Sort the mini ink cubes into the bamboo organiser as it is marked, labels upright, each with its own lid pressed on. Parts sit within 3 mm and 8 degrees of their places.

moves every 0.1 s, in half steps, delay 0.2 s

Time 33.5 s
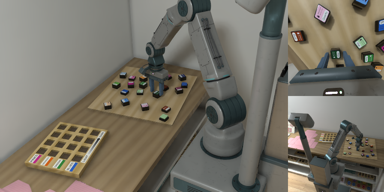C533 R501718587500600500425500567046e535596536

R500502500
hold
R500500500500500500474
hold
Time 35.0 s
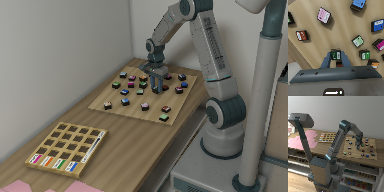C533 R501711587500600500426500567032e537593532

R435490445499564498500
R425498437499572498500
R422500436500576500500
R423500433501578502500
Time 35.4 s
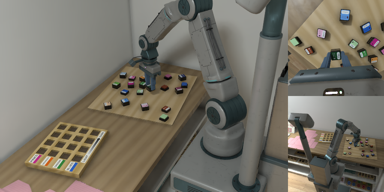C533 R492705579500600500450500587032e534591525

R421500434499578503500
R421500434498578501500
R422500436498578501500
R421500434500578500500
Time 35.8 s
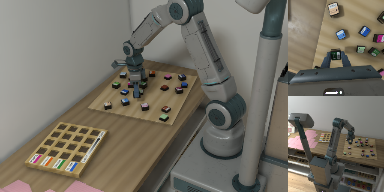C533 R478705567500600500496500600032e525591518

R421500434500578500500
R421500434501580502500
R422500436499580503500
R422500436498578501500
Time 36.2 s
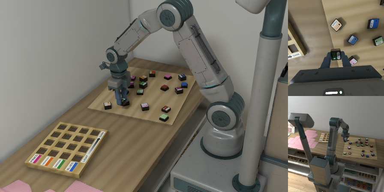C533 R461705554500600500549500587032e516593511

R422500436500578500500
R421502434500578500500
R423506433501578502500
R425510437501576502500
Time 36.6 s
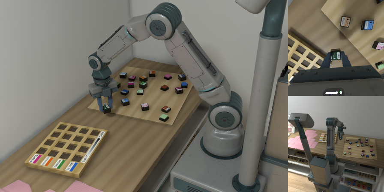C533 R443705539500600500591500540032e506597502

R428514440498572501500
R443512453498558501500
R460512467501540502500
R479506483501520502500
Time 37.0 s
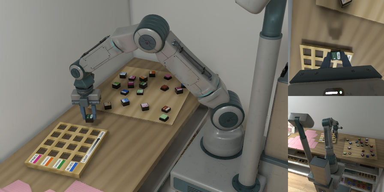C533 R428707525500600500599500487032e496604493

R492504492500508500500
hold
hold
hold
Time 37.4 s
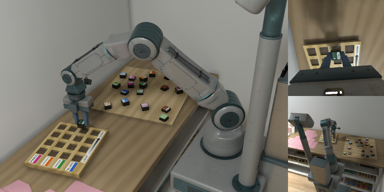C533 R422709520500600500595500469032e492607490

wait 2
R502510499
R506520498500502500500
R504526498
R502524499
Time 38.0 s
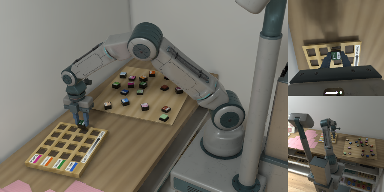C533 R422710520500600500595500469032e492607490

R500522500
R500518500
R502514499
R502510499
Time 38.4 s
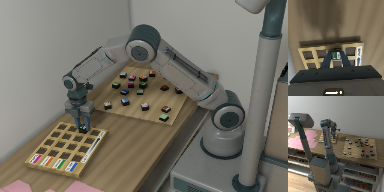C533 R423715520500600500595500468032e490609490

R500506500
hold
hold
R500502500500500500510
R500502500500500500509
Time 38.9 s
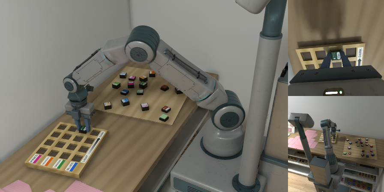C533 R423717520500600500595500468032e490610490

R500500500
hold
hold
hold
R500488500
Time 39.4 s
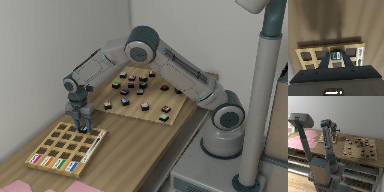C533 R423717520500600500595500468041e490610490

R500476500
R501462502
R502458506500498500500
R510458522500492500500
R520464546500486500500
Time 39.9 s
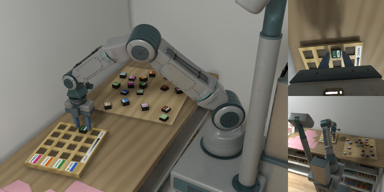C533 R423713520500600500595500468041e491608490

R533476577500476500500
R544490601500466500505
R548502616500460500500
R550508620500460500500
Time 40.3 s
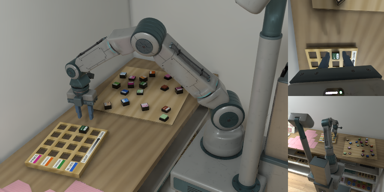C533 R426705529500600500597500478041e495604494

R552518619500462500500
R549526612500464500500
R538532588500470500500
R524530561502478499500
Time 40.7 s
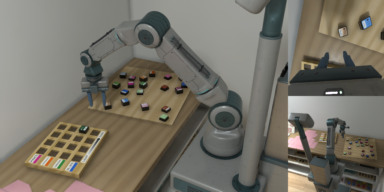C533 R437707553500600500600500506046e498604508

R514522531502488499500
R506512513
hold
hold
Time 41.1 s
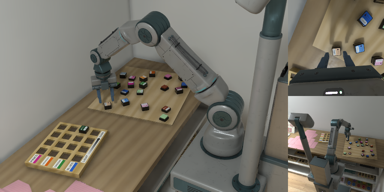C533 R442713567500600500598500522046e499608518

hold
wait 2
R500508500
R499516498
R499522498
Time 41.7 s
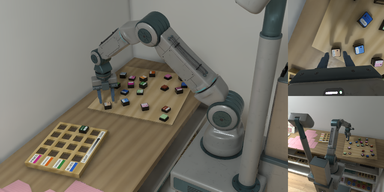C533 R443713567500600500598500522046e498608518

R499522498
R502516499
R502510499
R500506500
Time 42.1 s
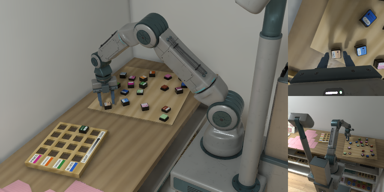C533 R443717567500600500598500522046e497609518

hold
hold
R500498500500500500474
hold
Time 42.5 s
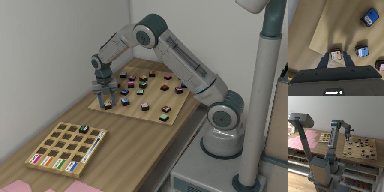C533 R443719567500600500598500522046e497610519

hold
hold
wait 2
R501488502
R501472502
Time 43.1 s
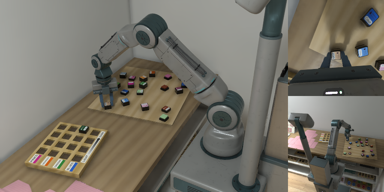C533 R443719567500600500598500522032e497610519

R502458499
R498452496500496500500
R492452486500486500500
R483458470500474500500
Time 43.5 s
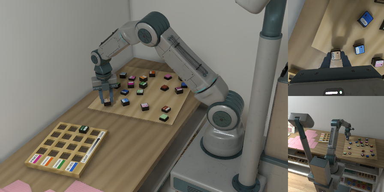C533 R443714567500600500598500522032e498608518

R474474450500456500500
R463488435500440500500
R458498424499430498500
R454500420499426498500
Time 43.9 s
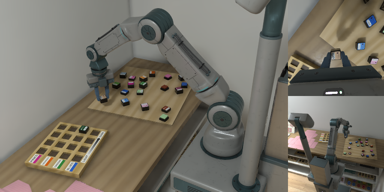C533 R439705560500600500589500545032e501604515

R454500420500426500500
R457500421500426500500
R457500421500428500500
R455500421500428500500
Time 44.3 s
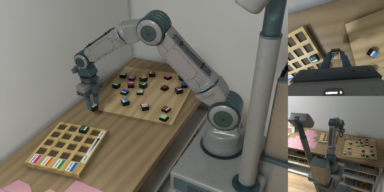C533 R429705543500600500555500584032e500604511

R455500421500426500500
R457500421498426501500
R457500421498428501500e479514481
R455500421500428500500
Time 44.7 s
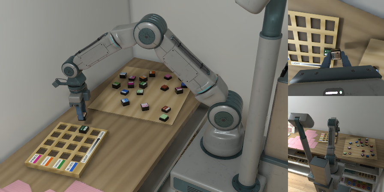C533 R420705527500600500504500600032e497606508

R454500420500426500500
R455500421501426502500
R458502422501426502500
R457506421500428500500
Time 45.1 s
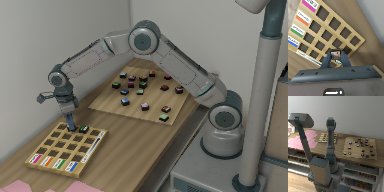C533 R411705510500600500453500588032e492610504

R456514423500428500500
R458518429500432500500
R468518442500446500500
R478514459500464500500
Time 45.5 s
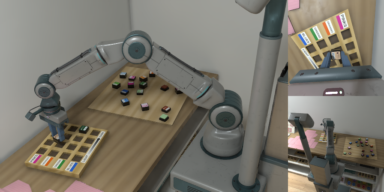C533 R402707494500600500415500553032e485616501

R489510479501480502500
hold
hold
hold
